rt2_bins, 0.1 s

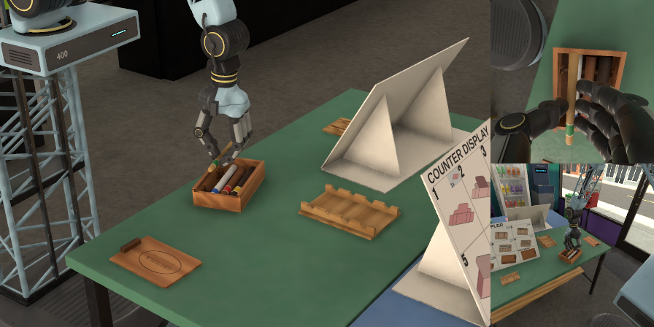R 620 1 99, -7 -3 -100, 96 27 -8, 7, tips 0 -17 175, 30 13 178, 0 13 178, -30 13 178. Base. Camera 1597 -1249 893, -52 72 -46, 82 57 -4

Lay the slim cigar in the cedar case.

0 128 128 127 128 128 128 255 128 128 128 128 128 128 128 128 128 128 128 128 128 128 128
